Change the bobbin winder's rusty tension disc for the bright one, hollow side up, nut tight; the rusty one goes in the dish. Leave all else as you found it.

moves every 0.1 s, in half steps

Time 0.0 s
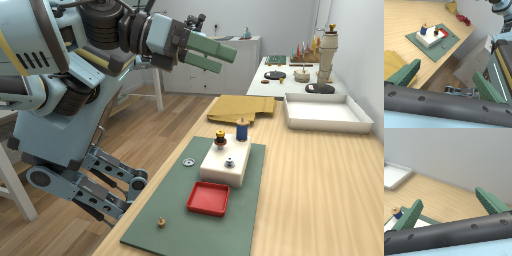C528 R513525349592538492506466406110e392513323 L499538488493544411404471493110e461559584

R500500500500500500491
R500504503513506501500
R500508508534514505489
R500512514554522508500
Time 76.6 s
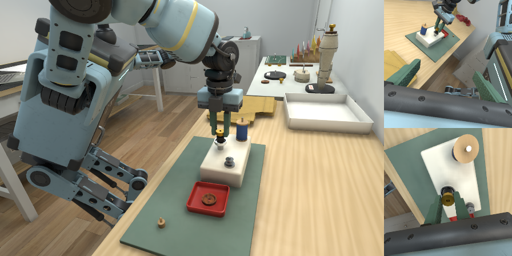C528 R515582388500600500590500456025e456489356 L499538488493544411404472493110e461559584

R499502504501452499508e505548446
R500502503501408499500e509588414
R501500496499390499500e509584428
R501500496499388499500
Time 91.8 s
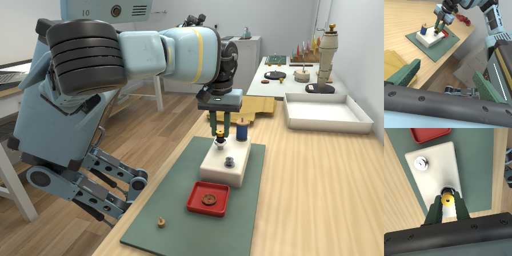C528 R515583388500600500411500545025e459516336 L499538488493544411404471493110e461559584

R499500499501616501500
R499500499501616501500e499484507
R500500500501616501500
R500500500501614501500e500488506
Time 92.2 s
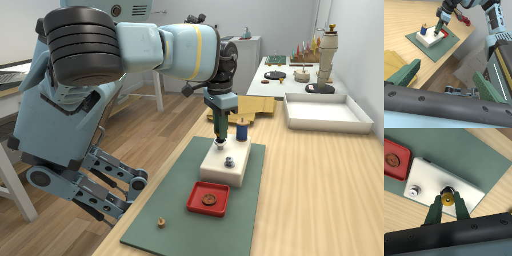C528 R515583388501600500477500597025e459512337 L499538488493544411404472493110e461559584

R499498501501614501500
R499498501501614501500
R499498501503616500500
R499498501503616500500
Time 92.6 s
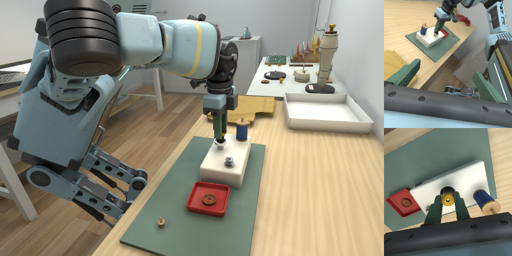C528 R515583388500600499560501580025e459509339 L499538488493544411404471493110e461559584

R499498501503614500500e496486507
R499498501503614500500
R499498501503616500500
R499498501501614499500
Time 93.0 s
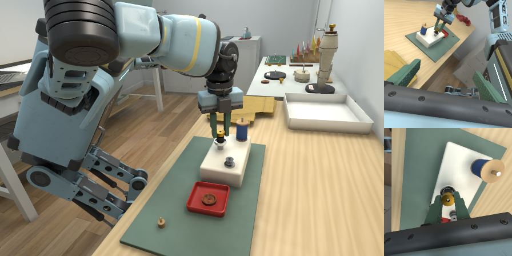C528 R515583388500600500600500506025e458504342 L499538488493544411404471493110e461559584

R500498503501606499500
R500498503501566499500
R500498503501524499500
hold
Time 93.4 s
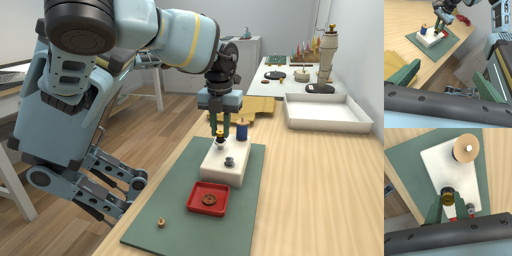C528 R515583388500600500590500456025e457501344 L499538488493544411404471493110e461559584

hold
R500500503500450500510
R500500503499400499509
R501500499499384499500
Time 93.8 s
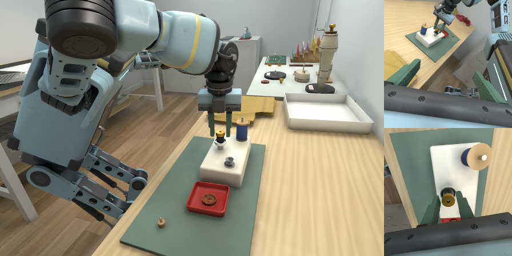C528 R515583389500600500600500490034e458503343 L499538488493544411404471493110e461559584

R500500497500386500500
R499502499500386500500
R500500500499386499500e504528484
R500500500499386499500
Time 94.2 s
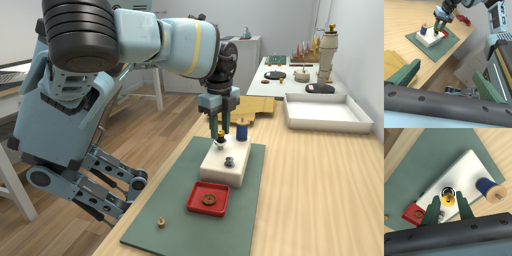C528 R515583388500600500571500570034e458509339 L499538488493544411404471493110e461559584

R500500500500386500500
R500500500499386501500
R500500500497384500500
R500500500499386499500
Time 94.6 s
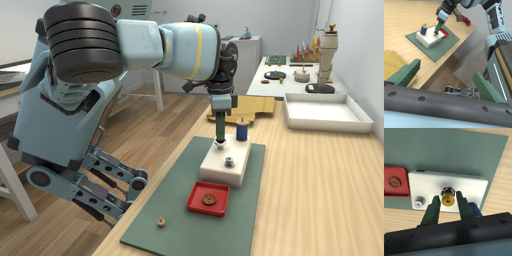C528 R515583388500600500493500600034e459512338 L499538488493544411404471493110e461559584

R500500500500386500500
R501500499500386500500e503520491
R501500499499386499500
R500500500499384499500
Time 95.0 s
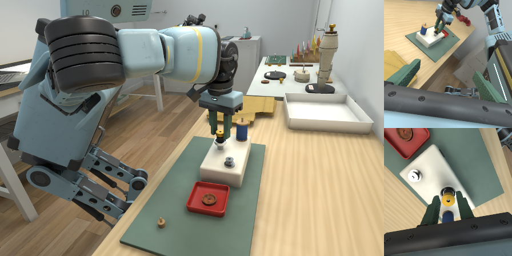C528 R515583388500600500419500559034e459516336 L499538488493544411404471493110e461559584

R499500501499384499500
R500500500499386499500e503516494
R500500500499386499500
R500502500497386500500
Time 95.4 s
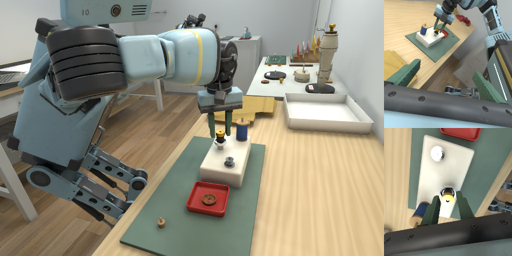C528 R515583388500600500403501476034e460519335 L499538488493544411404472493110e461559584

R500500500497386500500
R500500500500386500500e503514497
R500500500500384500500
R500500500499386499500
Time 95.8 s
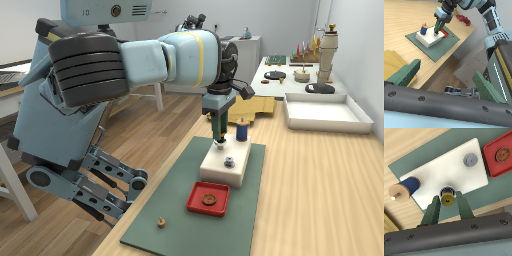C528 R515583388500600500455500410034e460521334 L499538488493544411404471493110e461559584

R500500500499386499500e503512497
R500500500500386500500
R501500499500400500467
R500500500500478500500
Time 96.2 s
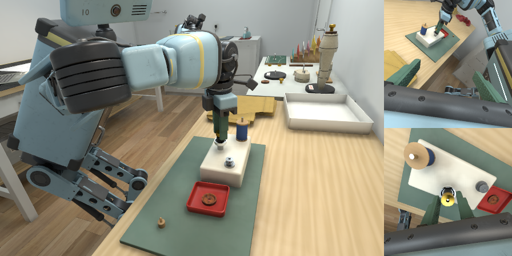C528 R515583388500600500535500406034e460523334 L499538488493544411404471493110e461559584

R500500500500560500500
R500500500500596500500e499494501
R500500500500604500500
R500502500501606501500
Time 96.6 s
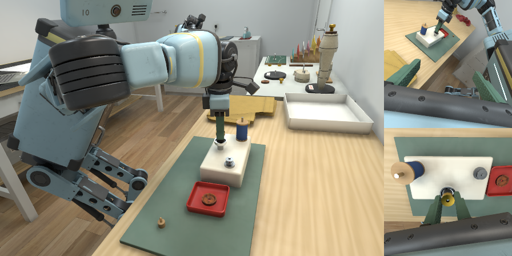C528 R515583388500600500477500403025e460521334 L499538488493544411404471493110e461559584

R500500500501604501500e500494503
R500500500501604501500
R500500500500606500500
R500500500500606500500
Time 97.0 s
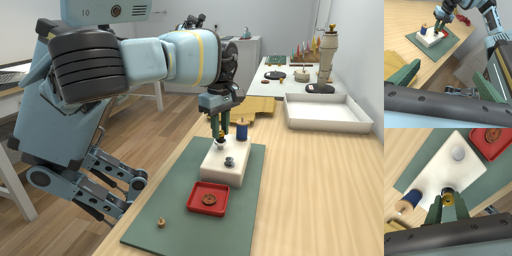C528 R515583388500600500414500449025e460519335 L499538488493544411404471493110e461559584

R500500500501604501500e499494501
R500500500501604501500
R500500500501604501500
R500500500500604500500
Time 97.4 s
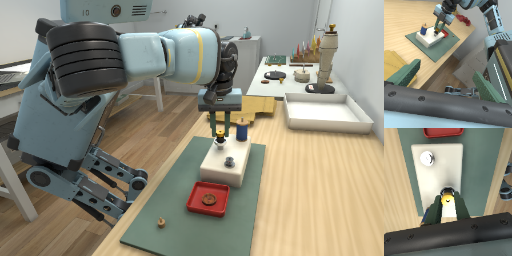C528 R515583388500600500403500525025e460517336 L499538488493544411404471493110e461559584

R500500500501604501500e499494501
R500500500503604500500
R500500500503602500500
R500500500501584501500
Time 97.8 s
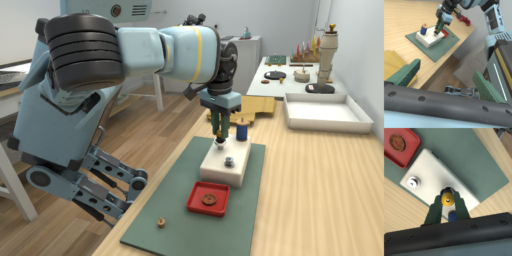C528 R515583388501600500449500586025e459515336 L499538488493544411404472493110e461559584

R500500500501564501500
R500500500501556501500
R500500500501552501500
R500500500501532501500
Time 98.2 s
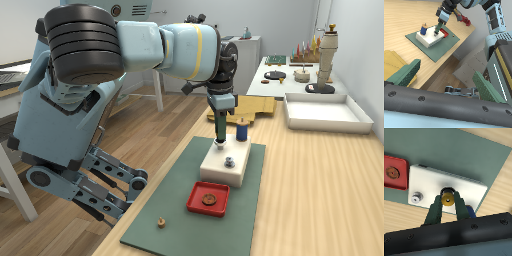C528 R515583388500600500492500600025e459512338 L499538488493544411404471493110e461559584

hold
R500500500501502499500
hold
hold
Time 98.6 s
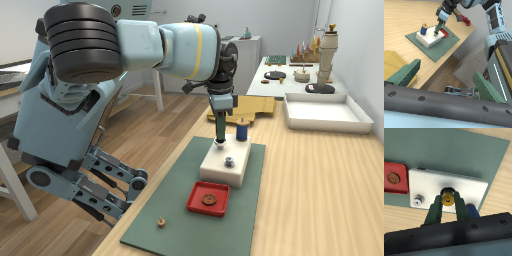C528 R515583388500600500497500600025e459512338 L499538488493544411404471493110e461559584

R500500500500524500500
R500500500501548501500e500498500
R500500500503556500500
R500500500501558499500
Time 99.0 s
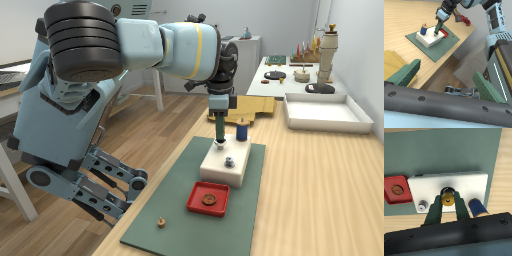C528 R515583388500600500525500597025e459511338 L499538488493544411404472493110e461559584

R500500500500558500500
R500500500500556500500
R500500500501536499500
hold
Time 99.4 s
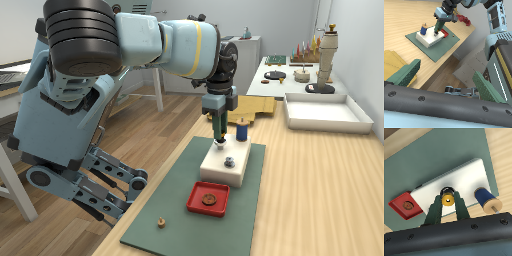C528 R515583388500600500557500582025e459509339 L499538488493544411404471493110e461559584

hold
R500500500501502501515
hold
R500500500500502500500
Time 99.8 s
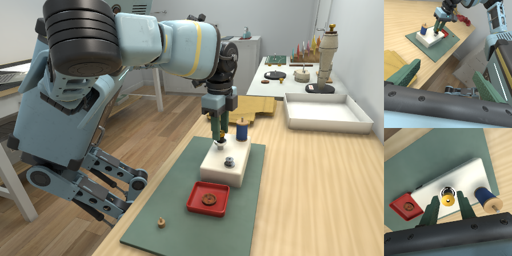C528 R515583388500600500558500581040e459509339 L499538488493544411404471493110e461559584

hold
R500496500
R500484500
R499468501500498500520
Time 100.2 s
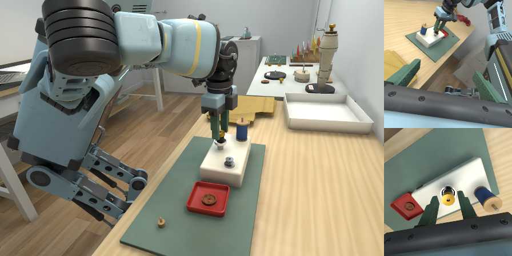C528 R515581388500600500559500581040e458509339 L499538488493544411404471493110e461559584

R490458501500492494500
R477452500499486487500
R469440500497478483500e456494473
R463432503496474482500
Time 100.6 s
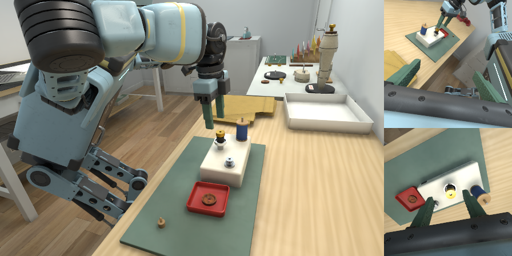C528 R511570389508600499550496587060e451506335 L499538488493544411404471493110e461559584

R463436503494474480500
R467442502494474480500
R476456502494478483500
R482468502494482486500
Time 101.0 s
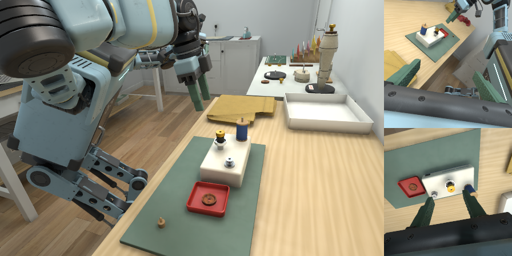C528 R504558389523597498532494595060e442506331 L499538488493544411404471493110e461559584

R490482501496490493500
R497494500499496499500
hold
R500502500
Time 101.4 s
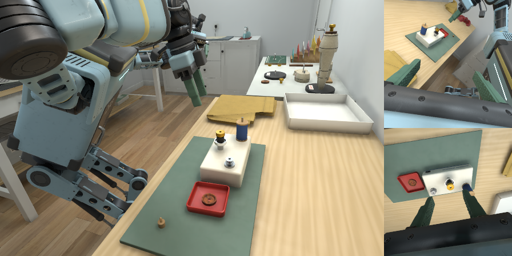C528 R502556389526596498527495596060e440506330 L499538488493544411404471493110e461559584

hold
hold
hold
hold
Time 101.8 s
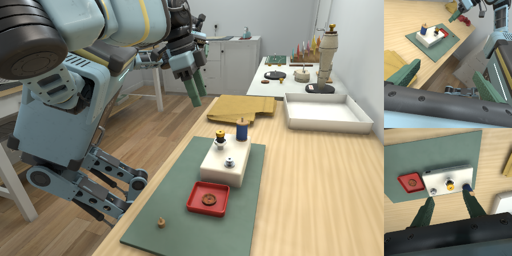C528 R502556389526596498527495596060e440506330 L499538488493544411404471493110e461559584

hold
hold
hold
hold
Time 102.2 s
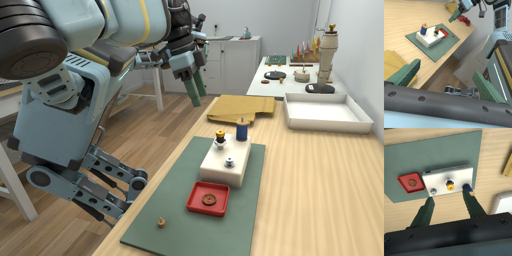C528 R502556389526596498527495596060e440506330 L499538488493544411404471493110e461559584

done
